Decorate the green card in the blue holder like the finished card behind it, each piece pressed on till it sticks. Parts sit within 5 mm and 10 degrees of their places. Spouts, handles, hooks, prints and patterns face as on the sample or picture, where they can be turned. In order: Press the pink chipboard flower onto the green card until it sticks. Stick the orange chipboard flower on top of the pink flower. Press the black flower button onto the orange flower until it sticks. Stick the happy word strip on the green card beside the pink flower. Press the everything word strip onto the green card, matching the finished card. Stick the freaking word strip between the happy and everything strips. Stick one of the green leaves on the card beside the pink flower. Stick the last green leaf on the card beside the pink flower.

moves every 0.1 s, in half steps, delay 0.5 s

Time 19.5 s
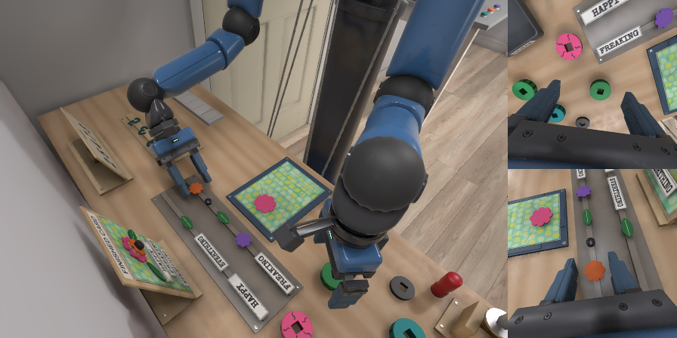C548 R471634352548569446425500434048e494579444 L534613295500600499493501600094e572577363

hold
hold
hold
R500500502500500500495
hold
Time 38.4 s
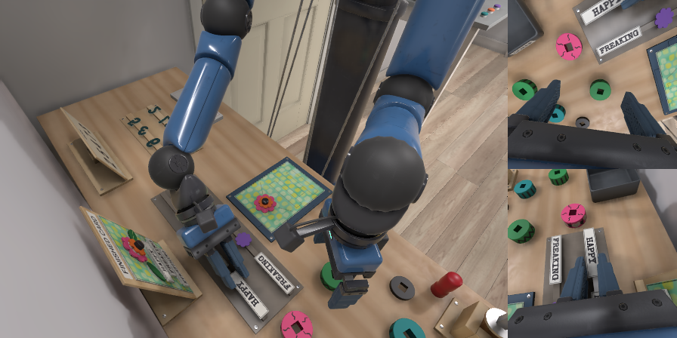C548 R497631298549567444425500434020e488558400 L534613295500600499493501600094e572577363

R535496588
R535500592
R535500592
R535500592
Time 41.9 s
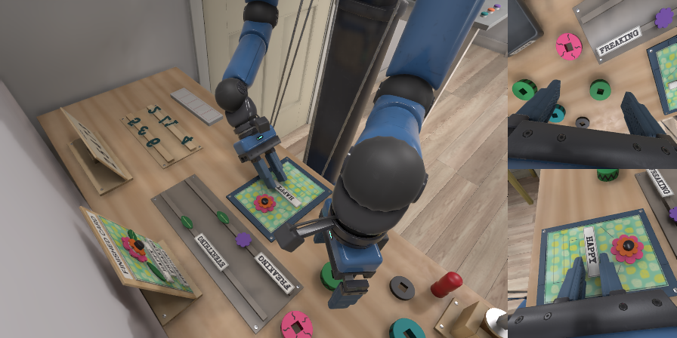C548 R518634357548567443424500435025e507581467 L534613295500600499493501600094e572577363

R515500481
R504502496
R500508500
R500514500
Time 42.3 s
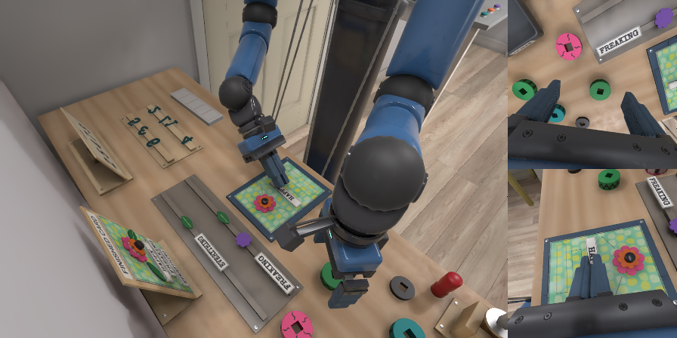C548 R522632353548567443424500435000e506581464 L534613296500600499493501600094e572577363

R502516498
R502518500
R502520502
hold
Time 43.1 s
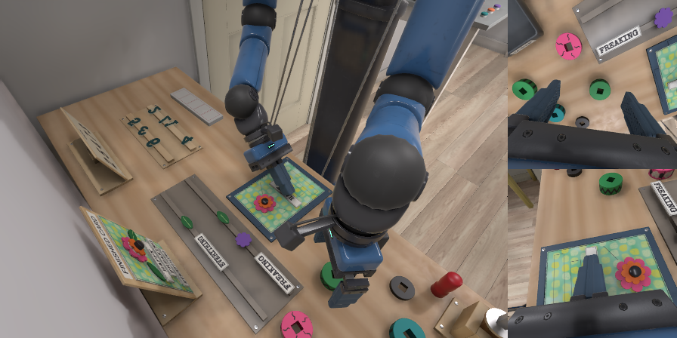C548 R525634349549565442424499435000e505581461 L534613296499600499493501600094e572577363

R509488489
R523488475
R527498473
R525506475
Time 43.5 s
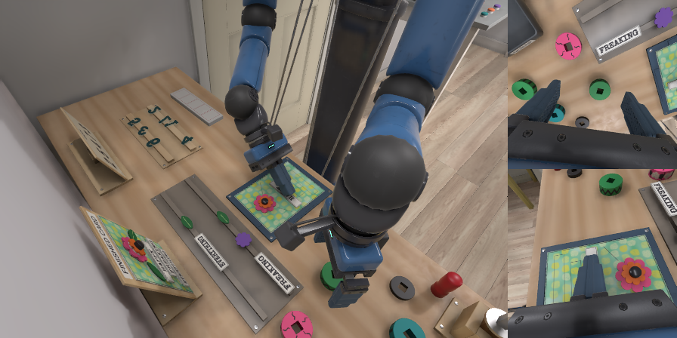C548 R524634350549566443424500435000e506581462 L534613296499600499493501600094e572577363

R511510485
R498512500
R485506517
R474504533
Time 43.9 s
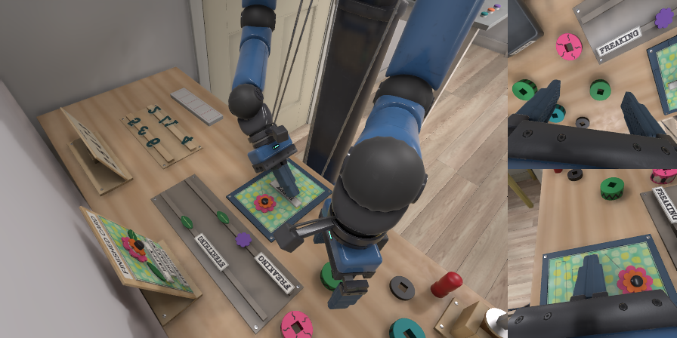C548 R528632346548567443424500435000e505581458 L534613295500600499493501600094e572577363

R464504546
R459504550
R462506544
R472506534
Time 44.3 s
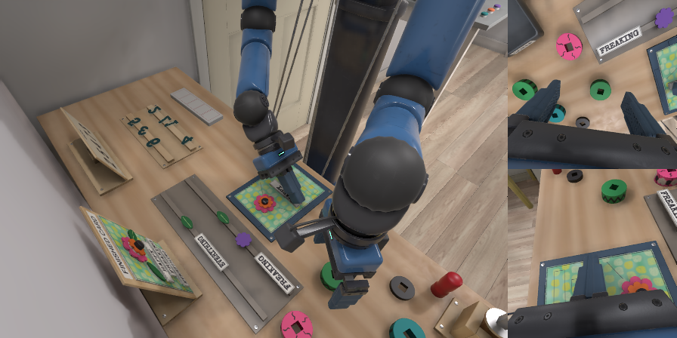C548 R528634345548566443424500435000e505581457 L534613295499600499493501600094e572577363

R483500521
R493494510
hold
hold
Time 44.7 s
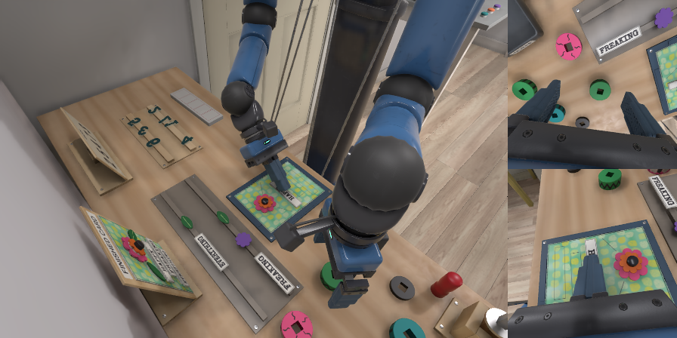C548 R520634355548566443424500435000e506581465 L534613296499600499493501600094e572577363

R500498500
hold
hold
hold
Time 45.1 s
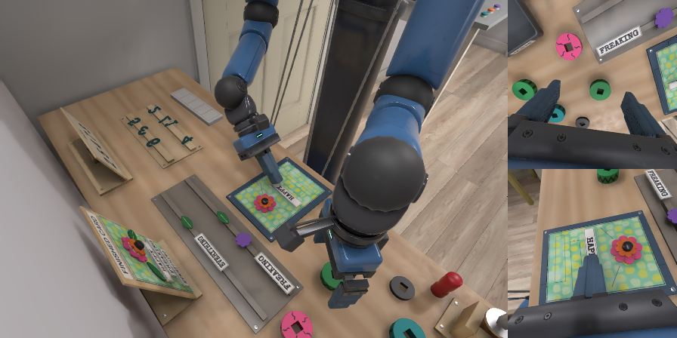C548 R518633357548567443424500435000e507581467 L534613295500600499493501600094e572577363

R500492500
R498482498500500500534
R485474489
R471470474
R454478454502498502500
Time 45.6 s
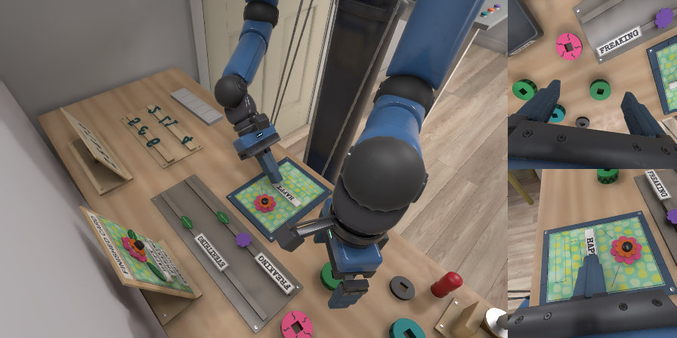C548 R518633357548567443424500435000e507581467 L534613296499600499493501600094e572577363

R441488441
R435496435
R432500433
R432498433
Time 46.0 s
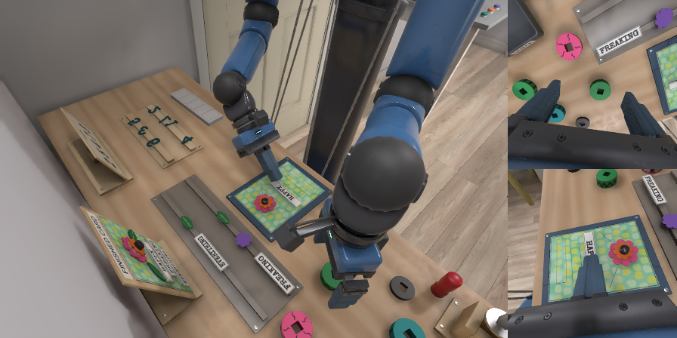C548 R516629355548567443424500435000e507581465 L534613296499600499493501600094e572577363

R433498435
R433500437
R435500439
R445500447502500502500
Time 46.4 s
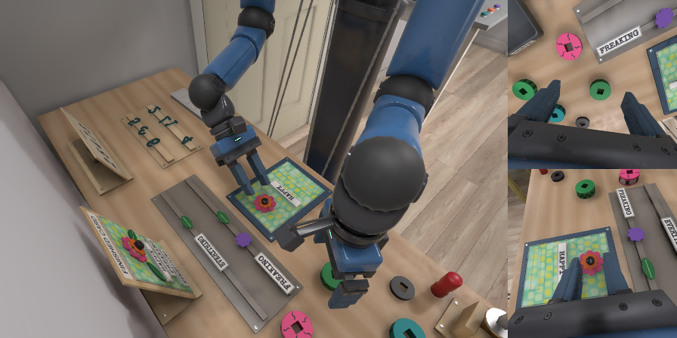C548 R501626340549568444425500434034e501580447 L534613295500600499493501600094e572577363

R456500458
R470498472
R483498483
hold
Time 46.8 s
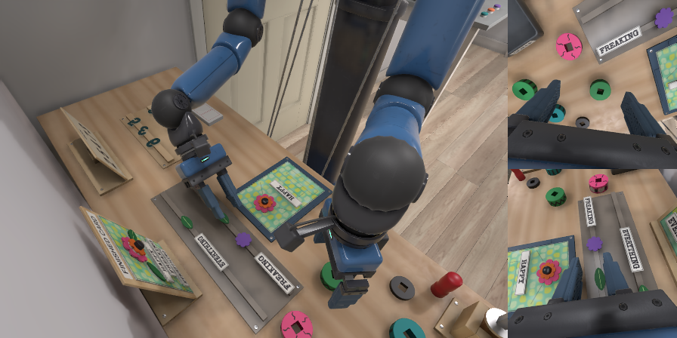C548 R488626328549567445425500434034e492575430 L534613296499600499493501600094e572577363

R498500500
hold
hold
R500510500
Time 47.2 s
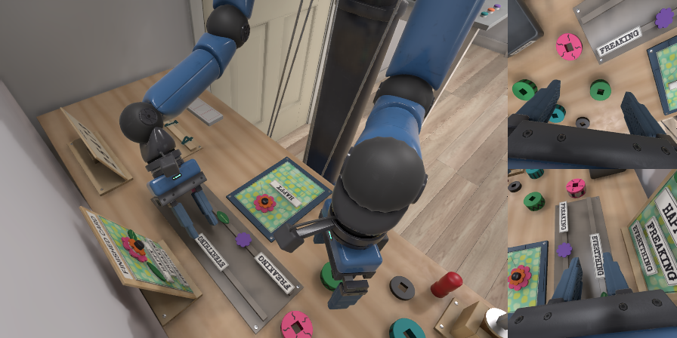C548 R479626319548568445425500434034e486571421 L534613295500600499493501600094e572577363

R500522500
R500528500
R500528500
R500520500
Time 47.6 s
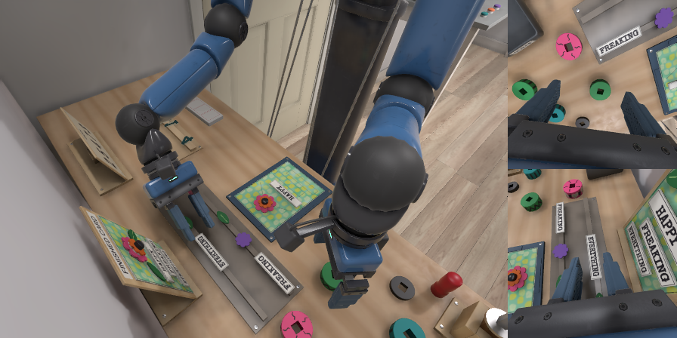C548 R478626319548568445425500434034e486571421 L534613296500600499493501600094e572577363

R500512500
hold
hold
R500500502500500500482
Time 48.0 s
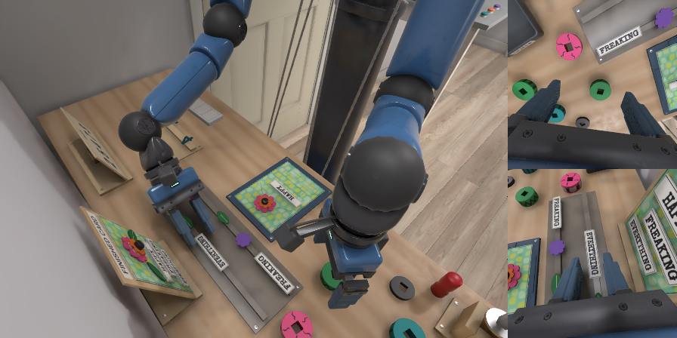C548 R478632319548568445425500434034e485570419 L534613295500600499493501600094e572577363

hold
hold
hold
hold
hold
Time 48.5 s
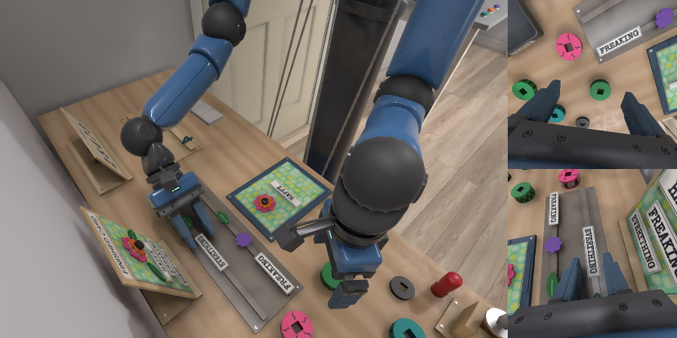C548 R478634319548568445425500434034e485569419 L534613295500600499493501600094e572577363

hold
hold
R500498500
R500496500
hold
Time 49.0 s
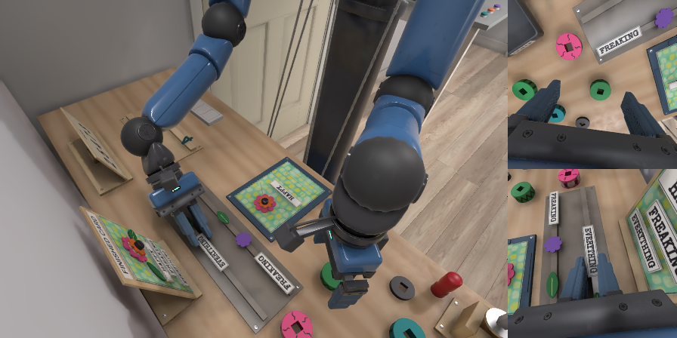C548 R478634319548568445425500434020e485569419 L534613295500600499493501600094e572577363

hold
hold
hold
hold
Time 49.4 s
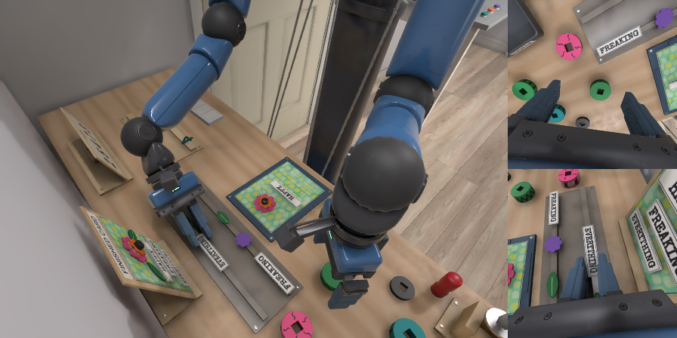C548 R478634319548569445425500434020e485569419 L534613295500600499493501600094e572577363

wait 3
R500494500
R500492500
R500490500
R500490500
hold
